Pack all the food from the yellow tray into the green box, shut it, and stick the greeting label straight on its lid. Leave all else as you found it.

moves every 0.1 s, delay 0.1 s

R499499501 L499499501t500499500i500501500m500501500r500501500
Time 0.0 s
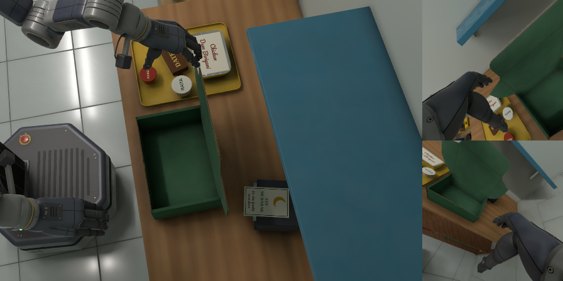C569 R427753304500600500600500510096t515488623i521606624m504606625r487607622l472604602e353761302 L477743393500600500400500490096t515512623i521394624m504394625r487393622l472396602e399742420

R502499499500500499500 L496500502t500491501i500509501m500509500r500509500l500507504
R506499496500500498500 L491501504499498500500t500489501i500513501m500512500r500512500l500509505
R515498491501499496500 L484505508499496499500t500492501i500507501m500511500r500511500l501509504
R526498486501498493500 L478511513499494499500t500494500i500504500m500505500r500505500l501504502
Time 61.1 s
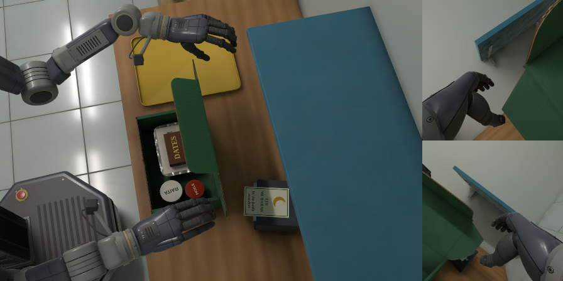C569 R497750303562572531565431533076t515502624i521592625m504592625r487593622l473594607e390781264 L504758410568572490429569510076t515499624i521408626m504408625r488407621l472406607e386773396

R546514499500495500500
R546514504501495499500
R544513508501495499500
R538511513
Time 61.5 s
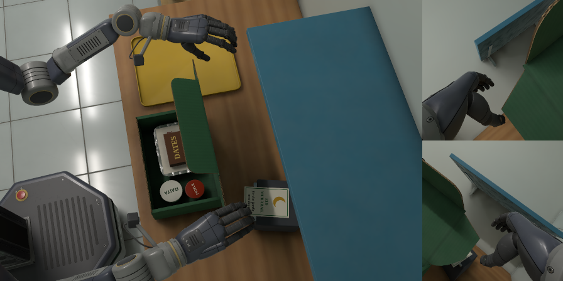C569 R515755304559572536562431537076t515502624i521592625m504592625r487593622l473594607e404774257 L504758410568572490429569510076t515499624i521408626m504408625r488407621l472406607e386773396

R530509516500498499500
R520505516
R511502512
R503501507
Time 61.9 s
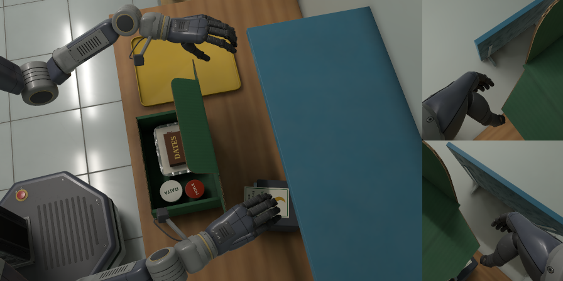C569 R525758310559572537561431538076t515502624i521592625m504592625r487593622l473594607e412770257 L504758410568572490429569510076t515499624i521408626m504408625r488407621l472406607e386773396

R499500503
hold
hold
R498500505 L500499496
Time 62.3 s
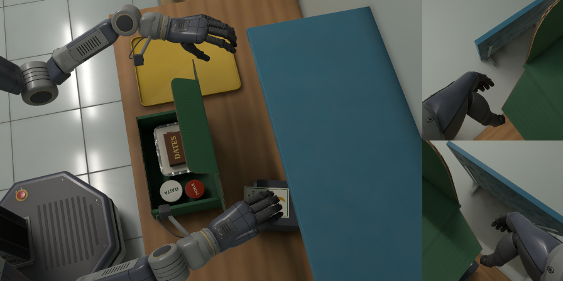C569 R525758310559572537561430538076t515502624i521592625m504592625r487593622l473594607e412770257 L504758410568572490429569510076t515499624i521408626m504408625r488407621l472406607e386773396

R496500509 L500499491500500499500
R491499510501500499500 L496500488
R487499508 L492500488500500499500
R483499506 L487499488500500498500
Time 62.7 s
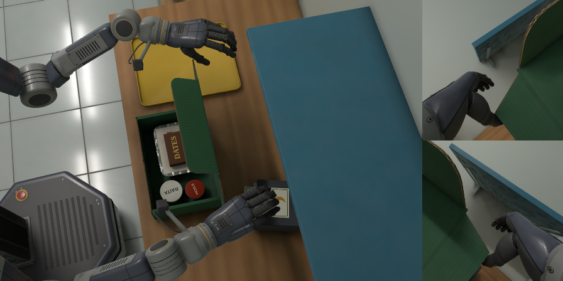C569 R522758314560571537561430537076t515502624i521592625m504592625r487593622l473594607e410772259 L503758405569571490429570510076t515499624i521408626m504408625r488407621l472406607e384775394

R481499504500500499500 L484499489
R478500505500500500500 L482500487500501501500
R475500508500499502500e487507503 L481501483499501502500
R475500513501497504500t506501501 L482501478498502503500t506498501
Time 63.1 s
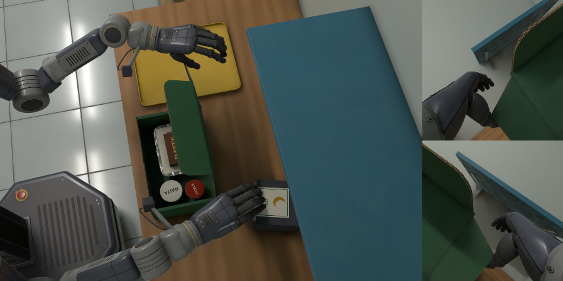C569 R514758315559571537560430538077t510500623i521592625m504592625r487593622l473594607e404775261 L496758401569571489430570511077t510500624i521408626m504408625r488407621l472406607e378778392

R476501516501496504500t508502501 L485500475497503504500t507498501
R480502517501495505500t507502501 L488502476497505504500t506498501
R483502517501494505500t505502501 L491502478497507504500t505498501
R485502516502493505500 L493502481496507503500t504498500
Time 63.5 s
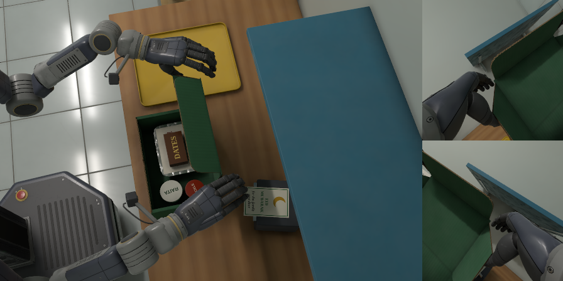C569 R505759322552574543562433541076t516501624i521592625m504592625r487593622l473594607e401777262 L490759391564574481427567514076t516499625i521408626m504408625r488407621l472406607e376779391

R486502514503492503500 L493501483496507502500
R486502512504492501500 L492502484497508500500t503498500
R485504510504493499500t503502500 L490503486497507497500t503498500
R483506506505494497500 L486506488496506495500
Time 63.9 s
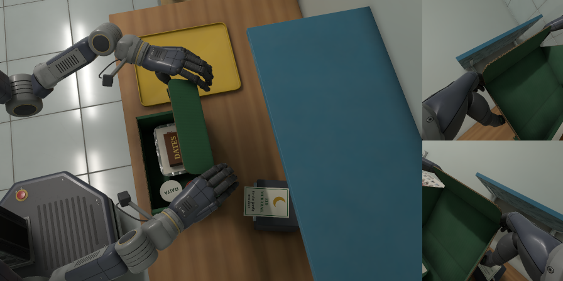C569 R498760327545572553557432545076t515501625i521592625m504592625r487593622l473594607e399778262 L487760384562572470430568519075t515498624i521408626m504408625r488407621l472406607e374780390

R480509503505494496500 L483508491496506494500
R479512500506495495500 L480511494496505493500
R479515497506495495500 L479514496497505493500
R480517495505496496500 L480518498498504495500
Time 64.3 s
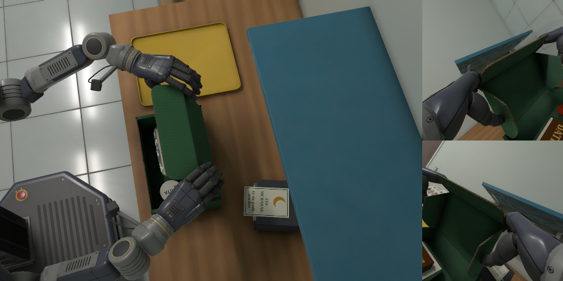C569 R491765327545565561549425544075t515502625i521593625m504592625r487593622l473594607e388782267 L480764381566565462437575521075t515498624i521407626m504408625r488407621l472406607e364783388

R483519494503497498500 L482520499498503497500t503500501
R484519492501498499500 L482520501t503501501i500501500
R484517491500499500500t503500500 L481518502500501501500t503501500
R482515491498499502500 L480515502501501502500t502500500
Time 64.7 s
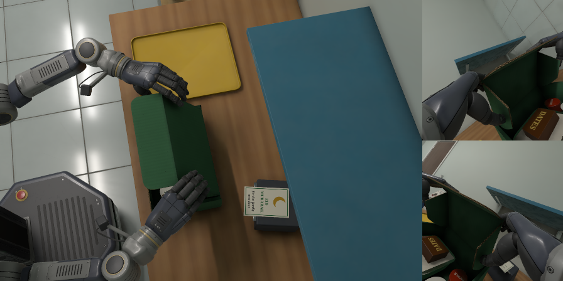C569 R484773324545563564546423544075t516502625i521593625m504592625r487593622l473594607e378784274 L472772381566563459440577522076t516499625i521408626m504408625r488407621l472406607e355784385

R480513491497500503500i499499501 L478514501501500503500t500498500m500501500r500506500l500505502
R479512492496501504500t502500500 L478513500502499505500t499493501i500503501m500502500
R480512493495502505500t501500500 L479512499503498506500t499491501i500504501m500503500
R485510495495501504500t498499500 L484510498503499505500t499495500i500503500m500502500
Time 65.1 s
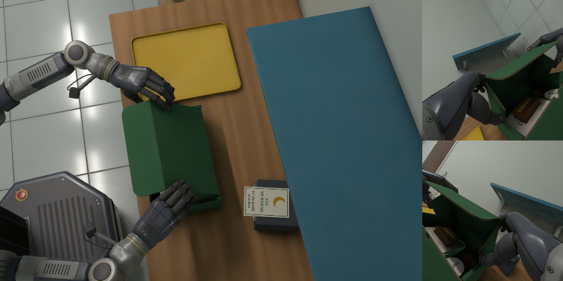C569 R475779321542569560551428547076t518502625i520593626m504592625r487593622l473594607e370784282 L463779381562569462434572523070t516493625i521407626m504410625r488413621l472410609e347785383

R491507498497501503500 L490507498502499504500t499506499i500501499m500498500r500495500l500496498
R496504499i501498500 L495504499i500500499
R498501499499500500500t499500500i501498499 L498501499t500506499
Li500502500
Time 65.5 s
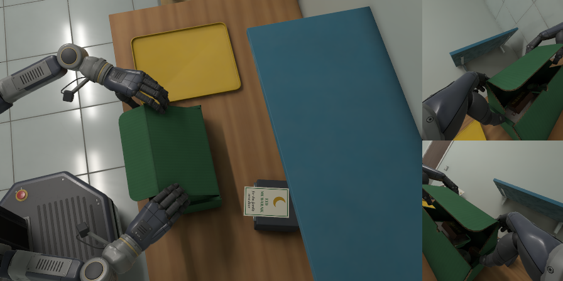C569 R473781320541571557553431549077t516501625i521594625m504592625r487593622l473594607e368784285 L460781381560572464432569524076t515498625i521406625m504408625r488408621l473410609e344784382

hold
L498498500i500503501
L494493503
Ri500497501 L488487505499499500500t500495500m500504500r500504500l499504501
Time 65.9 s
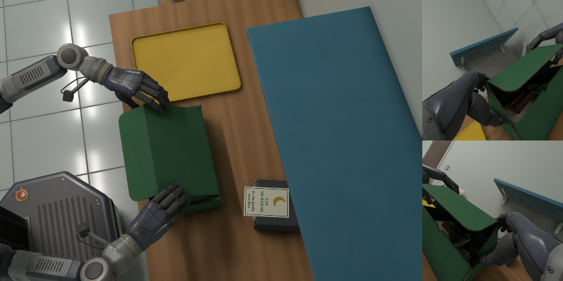C569 R473781320540572557553431549077t516501624i521593625m504592625r487593622l473594607e368784285 L459780381560572464432569524076t515499624i521407625m504408625r488408621l473410609e344784382

L481475503497496500500t500487500i500501500m500512500r500512500l499512500
Ri500496501 L475465498496493500500t500487500i500499500m500512500r500512500l499510500
L476465489496492501500t500494500r500507500l500503499
L483470479497493501500t500497500i500505500m500499500r500501500l500496499
